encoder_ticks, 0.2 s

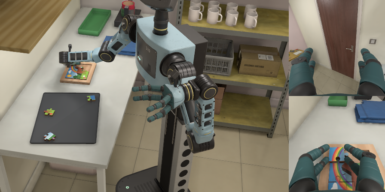R joints 14 30 32 44 140 68 5, 252 -747 60, -41 -70 -59, -86 50 0, 34, tips 19 -25 131, 19 25 131, -19 27 131, -19 -28 131. L joints 3 45 74 132 -97 85 -100, 361 469 627, 99 -8 -7, -9 -99 -12, 112, tips 19 66 131, 19 -66 131, -19 -66 131, -19 66 131. Torso joints 832. Base. Camera 802 1316 1381, -37 -71 -60, -90 43 4
2203,2387,2417,2552,3638,2827,2105,34,19,-25,131,19,25,131,-19,27,131,-19,-28,131,2087,2555,2885,3550,946,3021,911,112,19,66,131,19,-66,131,-19,-66,131,-19,66,131,832,0,0,2048

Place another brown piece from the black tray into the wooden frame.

2210,2392,2416,2536,3636,2822,2111,34,19,-25,131,19,25,130,-19,9,126,-19,-9,126,2087,2555,2884,3550,946,3021,912,112,19,66,131,19,-66,131,-19,-66,131,-19,66,131,832,0,0,2048
